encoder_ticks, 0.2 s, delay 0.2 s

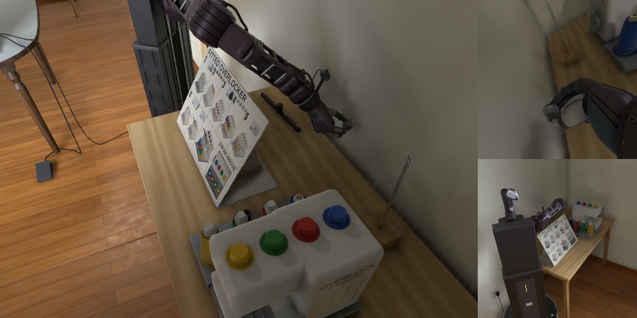R joints 102 55 -142 93 19 -29 -159, 606 -320 152, 71 52 -48, 29 -84 -46, 10, tips 13 28 104, 20 51 105, 5 49 105, -9 36 47, -18 35 42. Torso joints 638. Base. Camera 544 -1100 769, -22 66 -72, 96 29 -2
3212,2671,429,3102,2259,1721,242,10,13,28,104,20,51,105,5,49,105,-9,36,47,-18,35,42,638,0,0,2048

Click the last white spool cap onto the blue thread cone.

3203,2742,493,3028,2055,1881,197,0,14,42,100,19,44,103,5,44,103,-9,36,47,-18,34,43,638,0,0,2048
